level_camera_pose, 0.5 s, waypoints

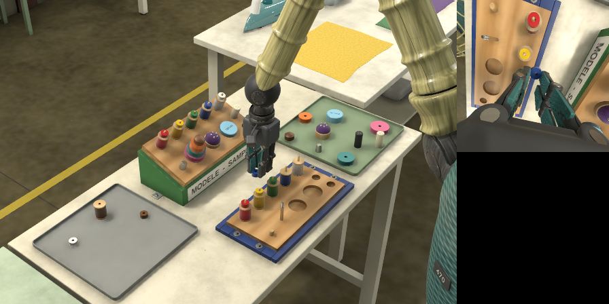R 81 1086 1397, 0 100 -1, -78 1 63, 20. Base. Camera 1204, 0 60 80, 100 0 0
R520772599500600499422501563020 B500500500

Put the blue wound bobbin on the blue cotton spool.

R539773612501600500422501563000
